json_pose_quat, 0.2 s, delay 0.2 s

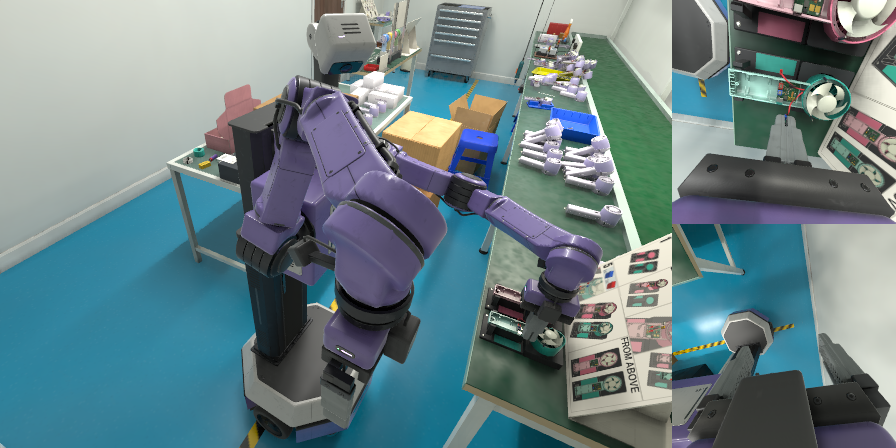R 368 -441 343, 0 0 -100, 0 -100 0, 94. L 605 -15 79, 1 -10 -99, 100 7 0, 2. Base. Camera 433 -645 720, -37 70 -61, 87 50 5
{"right": {"position": [0.368, -0.441, 0.343], "rotation": [0.000, -1.000, 0.000, 0.000], "gripper": 0.094}, "left": {"position": [0.605, -0.015, 0.079], "rotation": [0.039, 0.682, 0.729, -0.035], "gripper": 0.002}, "base": [0.000, 0.000, 0.000]}

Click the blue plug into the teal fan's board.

{"right": {"position": [0.368, -0.441, 0.344]}, "left": {"position": [0.598, -0.012, 0.071], "gripper": 0.016}}
